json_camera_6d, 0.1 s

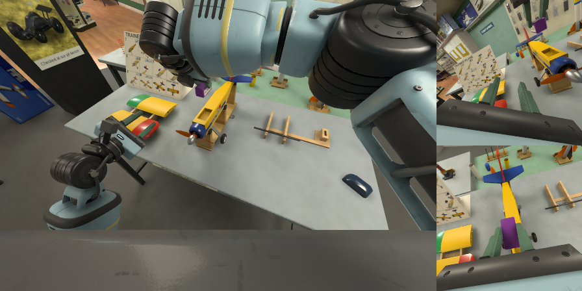R -49 -202 468, 26 0 97, 91 33 -24, 30. L -231 -79 460, 31 -63 71, 68 67 30, 39. Base. Head 0 53. Camera 525, 0 -60 -80
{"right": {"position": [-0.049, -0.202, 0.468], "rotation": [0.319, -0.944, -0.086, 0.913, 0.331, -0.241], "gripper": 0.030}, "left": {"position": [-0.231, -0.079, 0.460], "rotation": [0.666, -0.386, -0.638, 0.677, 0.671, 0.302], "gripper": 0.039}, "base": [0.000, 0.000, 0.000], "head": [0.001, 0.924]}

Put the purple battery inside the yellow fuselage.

{"right": {"position": [-0.049, -0.203, 0.471], "rotation": [0.319, -0.944, -0.084, 0.913, 0.330, -0.241], "gripper": 0.000}, "left": {"position": [-0.230, -0.080, 0.462], "rotation": [0.666, -0.388, -0.637, 0.677, 0.672, 0.300], "gripper": 0.039}, "base": [-0.022, -0.010, 0.019], "head": [0.001, 0.924]}
